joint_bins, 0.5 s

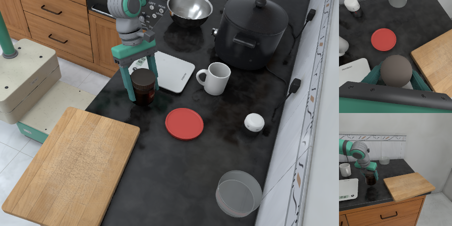R joints -38 87 108 137 130 73 -76, 494 -201 878, 37 -21 -91, -50 -87 0, 79. Camera 761 -801 1603, -17 60 -78, 91 40 11

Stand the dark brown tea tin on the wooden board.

131 130 124 129 124 130 126 137
